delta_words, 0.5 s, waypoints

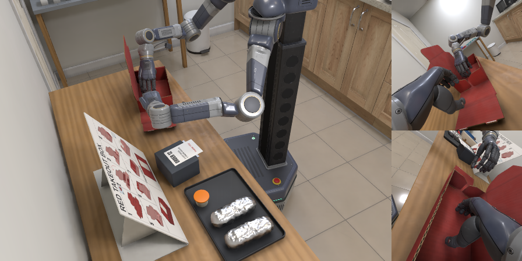R -251 899 1276, 0 100 0, 5 0 -100, 72, tips 16 3 124, 21 91 125, 5 90 125, -13 92 122, -27 94 107. L -212 826 1044, -17 86 48, 28 51 -81, 43, tips 17 -23 123, 21 -80 125, 4 -81 125, -12 -81 121, -27 -83 109. Base. Camera 916, -4 67 74, 100 6 0

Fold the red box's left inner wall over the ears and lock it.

R down 12 away 2 tipaway 0 open 2t499499500i499500500m500501501l499500500 L right 6 down 40 near 34 tipaway 5 tipleft 1 open 8t498508501i500500500m500500500r500500500 B500500500
